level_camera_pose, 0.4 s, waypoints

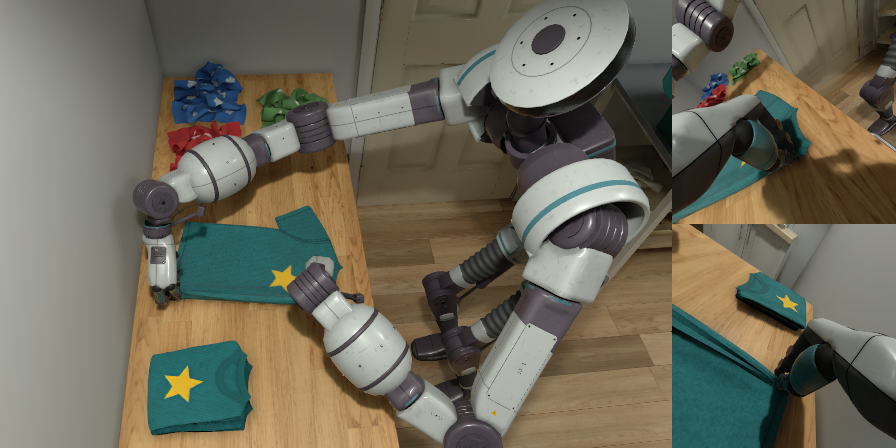R -337 1182 684, 0 100 0, 0 0 -100, 0, tips 22 45 154, 31 63 155, 5 60 153. L 25 1179 689, 0 100 0, 0 0 -100, 0, tips 21 -47 154, 32 -64 155, 4 -61 154. Base. Camera 2019, 4 79 61, 100 -5 0
R416795421500600500500500400000t500500500i500500500m500500500 L506795422500600500500500400000t500500500i500500500m500500500 B500500500

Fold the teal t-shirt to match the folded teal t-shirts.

R416797415500600500500500400000t504539482i497475488m501491495 L506797417500600500500500400000t505462482i496523489m503510495
